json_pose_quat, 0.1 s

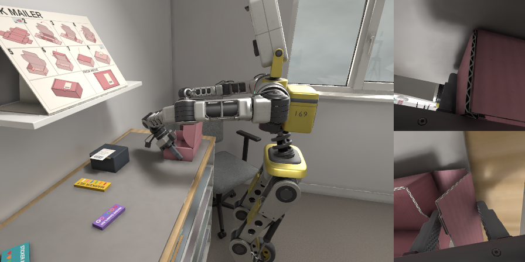R 444 -152 59, -14 23 -96, 1 -97 -23, 54. L 417 102 36, -65 0 -76, 1 -100 0, 9. Base. Camera 136 1031 543, 20 -91 -37, -98 -22 1
{"right": {"position": [0.444, -0.152, 0.059], "rotation": [0.116, -0.991, -0.013, 0.070], "gripper": 0.054}, "left": {"position": [0.417, 0.102, 0.036], "rotation": [0.001, 0.938, 0.004, -0.347], "gripper": 0.009}, "base": [0.000, 0.000, 0.000]}

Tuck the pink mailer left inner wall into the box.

{"right": {"position": [0.447, -0.132, 0.076], "rotation": [0.200, -0.975, -0.024, 0.098], "gripper": 0.060}, "left": {"position": [0.418, 0.102, 0.027], "rotation": [0.001, 0.932, 0.001, -0.362], "gripper": 0.005}}
